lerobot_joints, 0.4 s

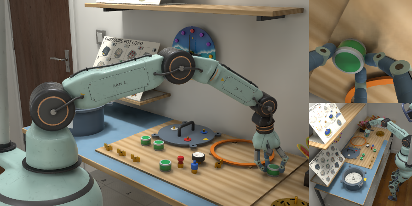R joints 30 66 51 7 46 -128, 631 -354 36, 21 -7 -98, -7 99 -8, 34, tips 0 -47 147, 13 7 148, -12 7 148. Torso joints 313. Base. Camera -560 -896 658, 70 65 -29, 68 -74 0
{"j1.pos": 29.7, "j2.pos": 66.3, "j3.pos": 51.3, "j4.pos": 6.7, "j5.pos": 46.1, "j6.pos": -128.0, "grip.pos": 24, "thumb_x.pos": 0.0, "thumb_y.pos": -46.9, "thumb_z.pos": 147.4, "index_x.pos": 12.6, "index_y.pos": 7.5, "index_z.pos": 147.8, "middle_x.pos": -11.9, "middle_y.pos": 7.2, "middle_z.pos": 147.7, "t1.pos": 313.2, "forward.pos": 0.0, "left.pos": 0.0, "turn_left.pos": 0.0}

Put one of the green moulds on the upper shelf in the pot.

{"j1.pos": 29.5, "j2.pos": 65.5, "j3.pos": 52.3, "j4.pos": 6.6, "j5.pos": 45.9, "j6.pos": -127.8, "grip.pos": 14, "thumb_x.pos": 0.0, "thumb_y.pos": -44.2, "thumb_z.pos": 145.9, "index_x.pos": 10.6, "index_y.pos": 5.0, "index_z.pos": 147.8, "middle_x.pos": -9.0, "middle_y.pos": 6.1, "middle_z.pos": 147.6, "t1.pos": 313.1, "forward.pos": -0.1, "left.pos": 0.2, "turn_left.pos": 0.0}
